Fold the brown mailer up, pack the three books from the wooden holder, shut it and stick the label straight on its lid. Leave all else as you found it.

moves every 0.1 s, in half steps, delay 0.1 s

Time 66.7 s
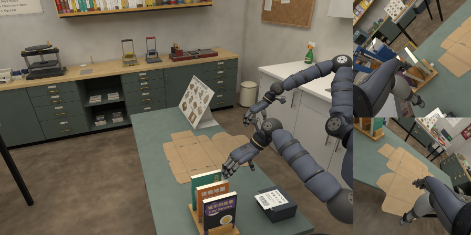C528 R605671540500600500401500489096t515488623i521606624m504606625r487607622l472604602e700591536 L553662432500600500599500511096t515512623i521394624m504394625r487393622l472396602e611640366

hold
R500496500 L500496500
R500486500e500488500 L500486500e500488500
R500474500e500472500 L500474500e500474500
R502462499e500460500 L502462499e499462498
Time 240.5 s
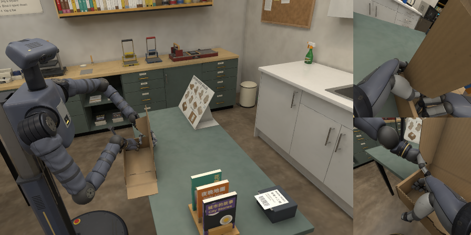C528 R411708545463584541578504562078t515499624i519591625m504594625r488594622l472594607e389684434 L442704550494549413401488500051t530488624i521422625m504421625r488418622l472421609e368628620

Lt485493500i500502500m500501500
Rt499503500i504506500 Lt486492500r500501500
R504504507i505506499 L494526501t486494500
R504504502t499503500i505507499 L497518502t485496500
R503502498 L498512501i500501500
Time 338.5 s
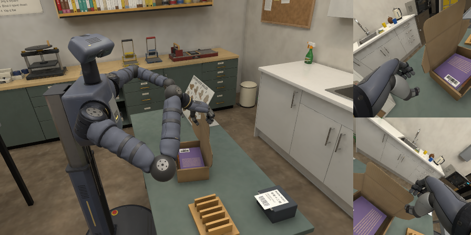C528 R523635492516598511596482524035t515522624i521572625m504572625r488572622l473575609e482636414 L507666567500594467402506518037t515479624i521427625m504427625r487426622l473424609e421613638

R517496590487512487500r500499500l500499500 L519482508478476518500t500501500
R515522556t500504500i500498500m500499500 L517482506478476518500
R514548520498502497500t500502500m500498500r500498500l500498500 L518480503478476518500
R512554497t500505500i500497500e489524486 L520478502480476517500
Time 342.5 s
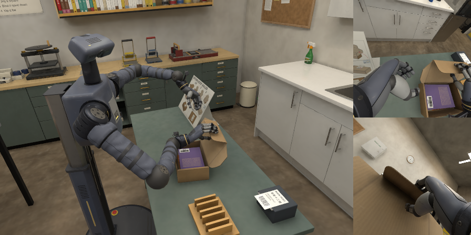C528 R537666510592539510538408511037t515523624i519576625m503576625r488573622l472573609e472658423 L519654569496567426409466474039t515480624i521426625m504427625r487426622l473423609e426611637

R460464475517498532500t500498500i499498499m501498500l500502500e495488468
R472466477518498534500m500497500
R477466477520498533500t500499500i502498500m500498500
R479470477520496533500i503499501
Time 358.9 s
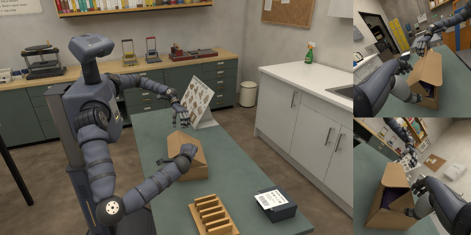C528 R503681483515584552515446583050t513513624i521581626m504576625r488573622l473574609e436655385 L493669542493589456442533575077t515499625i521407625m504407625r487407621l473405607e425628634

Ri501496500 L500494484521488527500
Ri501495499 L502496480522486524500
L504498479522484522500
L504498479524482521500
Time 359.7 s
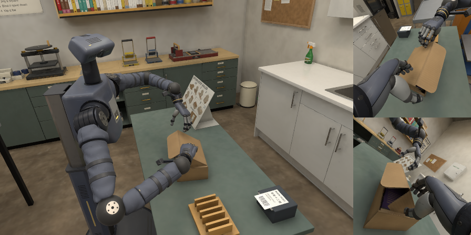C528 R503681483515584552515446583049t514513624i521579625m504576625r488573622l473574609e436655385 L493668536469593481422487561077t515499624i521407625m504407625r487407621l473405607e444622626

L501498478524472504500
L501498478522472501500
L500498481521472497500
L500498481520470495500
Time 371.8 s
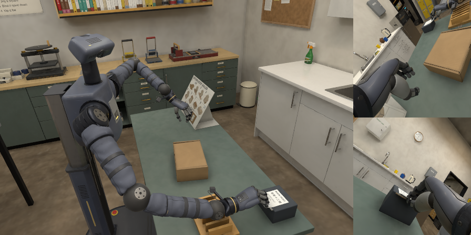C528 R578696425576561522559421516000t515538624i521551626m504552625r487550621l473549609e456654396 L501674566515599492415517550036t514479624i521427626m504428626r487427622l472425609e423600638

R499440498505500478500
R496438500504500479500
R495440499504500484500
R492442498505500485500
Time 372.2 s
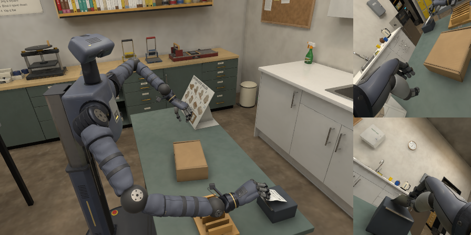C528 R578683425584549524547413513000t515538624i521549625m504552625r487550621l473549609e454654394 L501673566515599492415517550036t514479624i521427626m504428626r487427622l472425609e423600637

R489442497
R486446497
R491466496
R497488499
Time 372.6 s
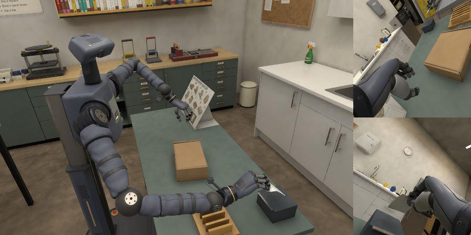C528 R576671424587543525541410511000t515538624i521549625m504552625r487550621l473549609e450653391 L501673566515599492415517550036t514479624i521427626m504428626r487427622l472425609e423600637

hold
hold
R500500500
hold
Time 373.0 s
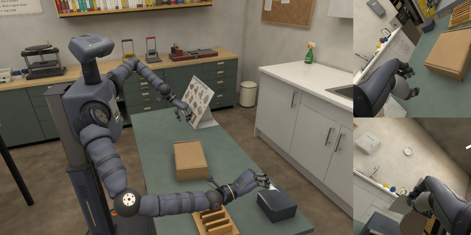C528 R575669424587543525541410511000t515538624i521549625m504553625r487550621l473549609e450653390 L501673566515599492415517550036t514479624i521427626m504428626r487427622l472425609e423600637

B496500501
Rt500506498i500500499m500498499 B484500506
B468500511
L491496501499500498500 B455499516
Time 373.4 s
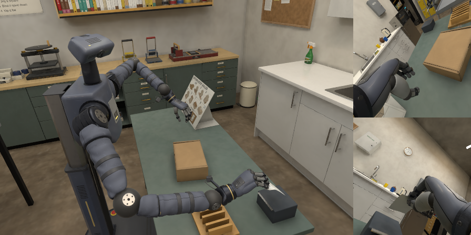C528 R574670425587543525541410512000t515538624i521549625m504552625r487550621l473549609e448653390 L499674567514599492415516549036t514479624i521427626m504428626r487427622l472425609e419600637

B448499518
B448499517
B455499514
B469500510
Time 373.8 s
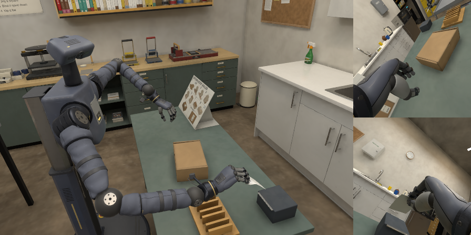C528 R555669432586542530540409514000t515538624i521549625m504552625r487550621l473549609e433653391 L473673570516598492412518545036t514479624i521427626m504428626r487427622l472425609e392600636

B486500504
hold
hold
R503502501
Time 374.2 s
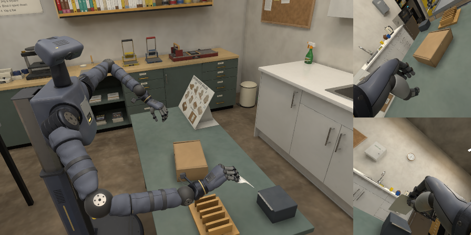C528 R549669434585542531540409514000t515538624i521549625m504552625r487550621l473549609e427653391 L464673570516598492412518543036t514479624i521427626m504428626r487427622l472425609e381600636

hold
L495496499
hold
hold
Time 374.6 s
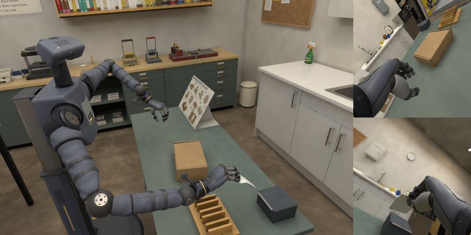C528 R549669434585542531540409514000t515538624i521549625m504552625r487550621l473549609e427653391 L464673570516598492412517543036t514479624i521427626m504428626r487427622l472425609e381600636

R480498540500504500500
R451492578500508500500
R437490594500508500500
R441488589499508498500
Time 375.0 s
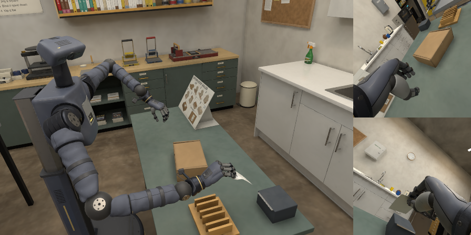C528 R545669442586543529541410513000t515538624i521549625m504552625r487550621l473549609e421661395 L465674570515599492412517543036t514479624i521427626m504428626r487427622l472425609e381600636

R447492586499510498500
R450494579499510498500
R465496554500508500500
R484496524e484512543
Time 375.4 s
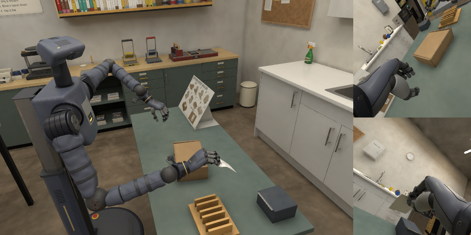C528 R533667460587543524541410511000t515538624i521549625m504552625r487550621l473549609e406684427 L465673570515599492412517543036t514479624i521427626m504428626r487427622l472425609e381600636

Re501498486
hold
hold
Re502496485
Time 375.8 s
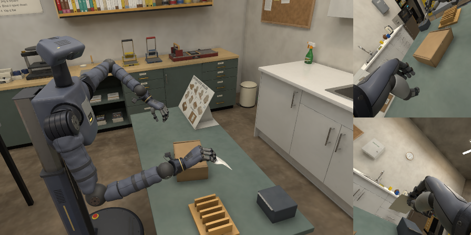C528 R531667463588543522541410510000t515538624i521549625m504552625r487550621l473549609e404685431 L465673570515599492412517543036t514479624i521427626m504428626r487427622l472425609e381600636

hold
hold
hold
Re503498486
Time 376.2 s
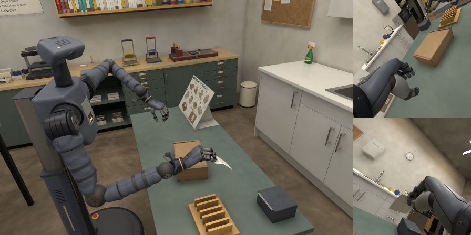C528 R531667463588543522541409510000t515538624i521549625m504552625r487550621l473549609e404685430 L465673571515598492412517543036t514479624i521427626m504428626r487427622l472425609e381600636

hold
hold
hold
Re502496487
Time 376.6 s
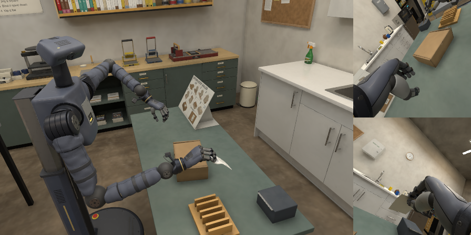C528 R531667463588543522541410510000t515538624i521549625m504552625r487550621l473549609e404685428 L465673570515599492412517543036t514479624i521427626m504428626r487427622l472425609e381600636

hold
hold
Re503496486
hold
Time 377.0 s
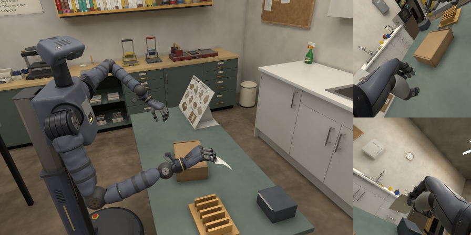C528 R531667463588543522541410510000t515538624i521549625m504552625r487550621l473549609e405684426 L465673570515598492412517543036t514479624i521427626m504428626r487427622l472425609e381600636

Re504494484
hold
R498500501e505492478 L502500499t501497500i500503500m500503500r500503500l500502500
R481498530500502500500e494500490 L523502484505510497500t501495500i500506500m500506500r500505500l500505500e533500492
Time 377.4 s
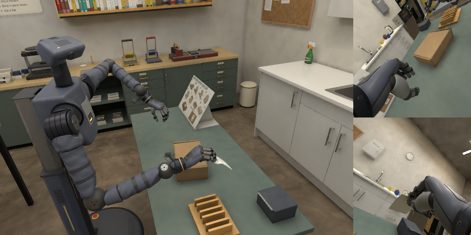C528 R531667463588543522541409510000t515538624i521549625m504552625r487550621l473549609e405683423 L465673570515598492412517543036t514479624i521427626m504428626r487427622l472425609e381600636

R457496568500506500500e479510520 L552506462511520496500i500506500r500505500l500505500e574498479
R443504588500508500500e465520551 L570508446512526493500t500496500i500506500m500506500r500505500l500505500e597494467
R442508591500510500500e465520554 L576508445511524491500t500496500i500506500m500506500r500505500l500505500e597490460
R442512591500510500500e478512537 L576508445507520491500t500496500i500506500m500506500r500505500l500505500e592492454
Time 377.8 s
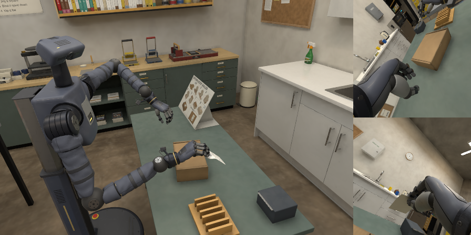C528 R523666475589542519542409509000t515538624i521549625m504552625r487550621l473549609e401685426 L474675564518598496418517555025t515474624i521434626m504434626r487433622l472430609e394600632

R441512589500508500500e491504520 L576508445502516492500t500496500i500506500m500506500r500505500l500505500e583496452
R441514589500508500500e503500512 L576508445498514492500t500496500i500506500m500506500r500505500l500505500e576502452
R441516589500508500500e515500514 L577508446493510492500t500496500i500506500m500506500r500505500l500505500e570506449
R442516591500508500500e523498519 L579508448489506493500t500496500i500507499m500506499r500505500l500506500e566508446
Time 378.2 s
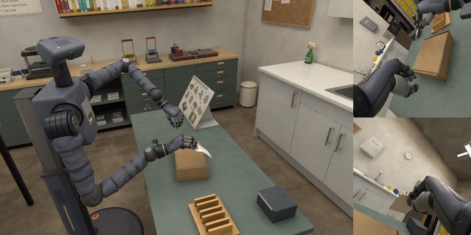C528 R510669494590543512542410506000t515538624i521549625m504552625r487550621l473549609e399686432 L491677552522597496427519565013t515469624i521441626m504442626r487439622l472437609e413598621

R443516588500508500500e530498526 L580510450485502495500t500496500i500506499m500506499r500505500l500506500
R458530558500506500500e519498519 L580510450480498498500t499495500r500505500l500506500
R477546521e502500503 L578508451476496498500t499495500i500502500m500502500r500505500l500505500
R489554502e494500494 L552504466481498500500t500495500
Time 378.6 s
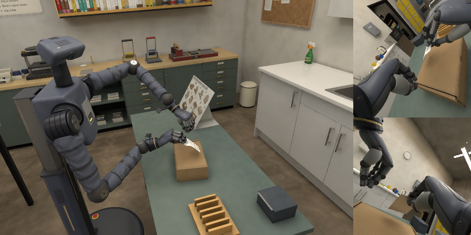C528 R499674510590542507542409503000t515538624i521549625m504552625r487550621l473549609e403686437 L508679541525596485429528565000t515464624i521449625m504449625r487445622l472444609e428598608

R491556496 L521500485t500495500
R490548499 L503498501499498498500t500497499i500501500
R491536501 Lt501488496i499507498m500503499
R497520502 L499500505t503478490i499513494m500506497
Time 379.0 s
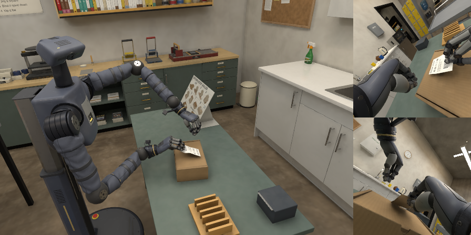C528 R497685510590542507542409503000t515538624i521549625m504552625r487550621l473549609e402686436 L515679535526594478429534561000t515460625i521448626m504450625r487449622l472447609e433597600

R500508500 Lt502481492i499512495
Lt502491497i499506497m500502499
R499500498 Lt501499500i498502499m501500500
Lt501500499i499502499
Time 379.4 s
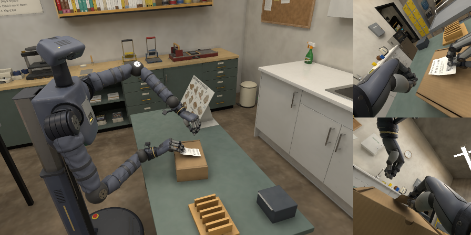C528 R496688510590542507542409503000t515538624i521549625m504552625r487550621l473549609e402686436 L515679536526594478429534561000t514456623i522449625m504451624r487449622l472447609e433598601

hold
Lt500498499
L500500500
hold
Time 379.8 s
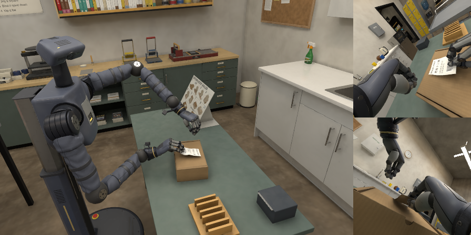C528 R496688510590542507542409503000t515538624i521549625m504552625r487550621l473549609e402686436 L515679536526594478429534561000t515459623i521449625m505451625r487449622l472447609e433598601

hold
R500500504 L501510467500506500500
R501500509500502500500 L504522432500514500500
R501500509 L505528415500516500500
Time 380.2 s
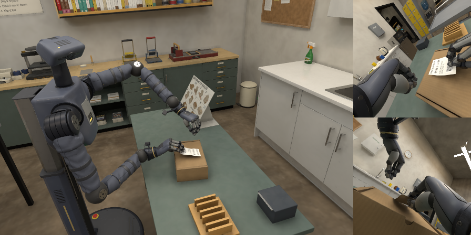C528 R496688511590542507542409503000t515538624i521549625m504552625r487550621l473549609e402686436 L515680534526594478430534562000t514459624i521449625m505451625r487449622l472447609e434599600

R501500506500502500500 L506530417500514500500
L501542432500512500500
L500550449500508500500
L498552473
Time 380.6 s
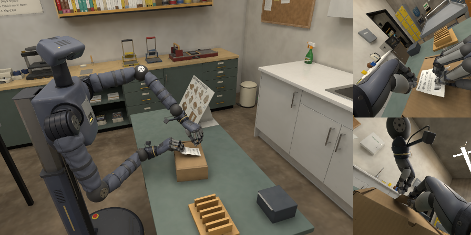C528 R496687512590542506542409503000t515538624i521549625m504552625r487550621l473549609e402687438 L516687516523594475437534570000t514459624i521449625m505451625r487449622l472447609e442602586

L497544488
R498506501 L485526498499500498500
R497512502t502508498i500498499m500499500 L467524499t502489496i499509497m500504498
R498516501 L462520499t504480490i498516493m500508496
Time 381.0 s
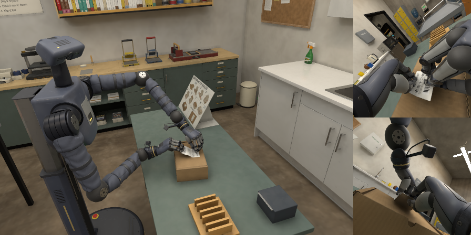C528 R496688512590542506542409503000t515538624i521550625m504551624r487550621l473549609e402686438 L515694512523594474438535570000t514455622i521447626m505449625r487449622l472447609e442610584

R501516502t501506498 L461520500t505476487i498519491m500510495
R503510501t500502500i500499500 L473524502t505476487
Rt500499500i500501501m500501500r500501500l500501500 L487528501t506478489i499518492m501510496r500504500l500504500
R505500497t500498500i500503501m500503500r500503500l500503500 L491532501t505484493i500516494m502509497
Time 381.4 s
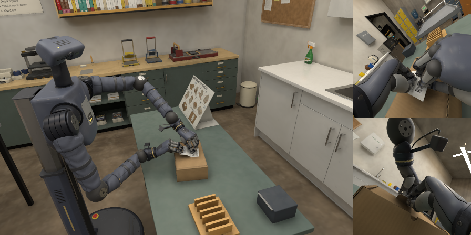C528 R495690513591542506542409503000t515537624i521549625m504551624r487549621l473549609e401687438 L509694512524593474438536570000t512452621i520448626m503449625r487449622l472447609e437620594

Rt500497500i500507502m500504500r500504500l500504500 L491536501t504490496i500513495m502507498
R506498499t499496500i500508502m500505500r500505500l500505500 L489538502t503495498i498510496m501505498
R502496499i500506499r500506500l500505500 Lt502498499i498506497m500503499r500497500l500497500
R493498500t499492499i500509499m500509501r500509500l500512500 Lt502497499i498507497l500496500
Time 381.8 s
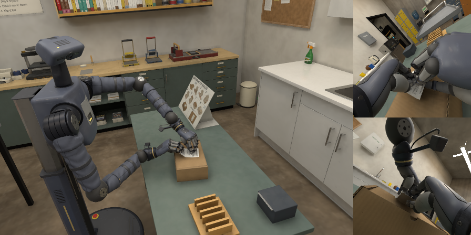C528 R495690512590542506542409503006t515534625i521555627m504555624r487553621l473553609e402687438 L509694512525593473439537570000t514452621i523448626m504449624r487453622l472451609e436621594

R483498499t499496499i500507500m500504501r500505501l499508500 Lt503496499i498509497m501504499
R476496498t499494499i500507500m500506501r500507501l499509500 Lt503495498
R469494500t500496499i500503499m500504500r500505501l500506500 Lt503495499
R463494497t500497499r500504500 Lt502498500i499509497m500503501r500501499
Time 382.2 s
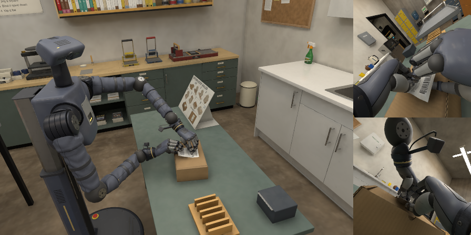C528 R493689512591542505542409503022t515525625i521563627m504561625r487562621l472563609e400687437 L509694512525593473439537570000t514452621i521446627m504450623r487450622l472447609e436621594

R455494495m500502500r500502500 Lt502496499i499510496
R449492493i500501500
R452492494t500501499 Lt502494498i499512496m500502500
R466494497t499502499 Lt502493497
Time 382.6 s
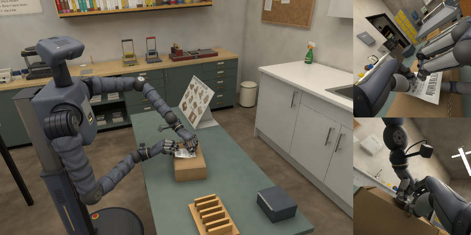C528 R486688510591541505541409503029t515521624i521565625m504565625r487566622l473568609e395687434 L508694511524593473439537570000t515452621i521446626m504451623r487451621l472447609e436621594

Rt499503499 Lt502492497i499513495m501503500
Rt500504500 Lt502491496
Rt500505501 Li498514494r500501500
Lt502489495
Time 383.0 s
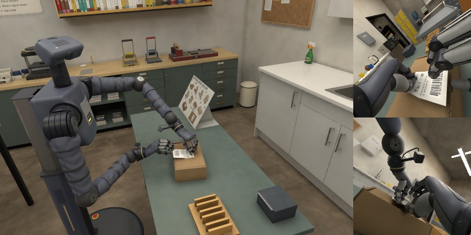C528 R481687509591542506542409503026t515524624i521566625m504565625r487566622l473568609e392687433 L508694511525593473439537570000t515451621i522446627m504451623r487451621l472447609e436621594

Li498515494m500504500
R507504500 Lt502487494
R510506501 Li498516493m500505499
R512506500 Lt503485493
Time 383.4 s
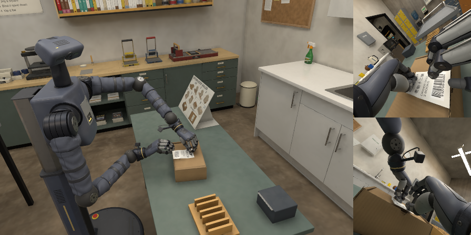C528 R481687509591542506542409503022t515528625i521566625m504565625r487566622l473568609e392687433 L508694511525593473439537570000t515451621i522447626m504451623r487452621l472447609e436621594

Li498517493r501501499
Lt504484492
Lt503483491i497517493m501506499
R504502500t500499500i500502500m500502500r500502500l500502500 Lt502485492
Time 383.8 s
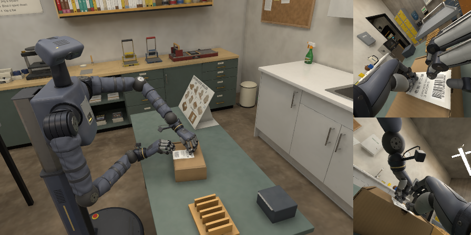C528 R482688509591542506542409503022t515528625i521566625m504565625r487566622l473568609e393687433 L508694511525593473439537570000t516448620i526450625m504452622r488452620l472447609e436621594

R497492476498496508500t500495500i500505500m500505500r500505500l500505500 L493530511t502488493
R487476440496488516500t500498500i500501500m500502500r500501500l500501500 L489526509t502487493m500504499
R481466418496482521500t500492500i500507500m500508500r500507500l500507500e475476392 L474526507t502487492i493513494
R482462413496482521500t500499500i500501500m500501500r500501500l500501500e485464385 L454528505t503486492i493512494m501506498
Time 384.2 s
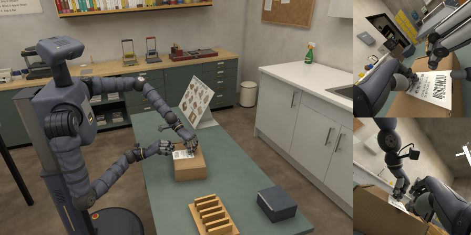C528 R481686503588548509547412506029t515525625i521569625m504569625r487569622l473571609e390686426 L508694511524593473439536570000t516444618i526453624m504452623r488452620l472447609e436622594

R490466413496484521500t500491500i500509500m500508500r500509500l500509500e495452386 L441528503t503488493i495514493
R499472412497486518500t500499500i500501500m501500500r500501500l500501500e506440386 L438530502t503496499i499511494m501504500r500499500
R506478410496486516500t500491500i500508500m500509500r500509500l500508500e513426385 L437532500t501504503i498506496m500501501r499498501
R512482407496488516500t501500500i500501500m500501500r500501500l500501500e516412387 L439534499t499512505i499502498m499499501r499497501
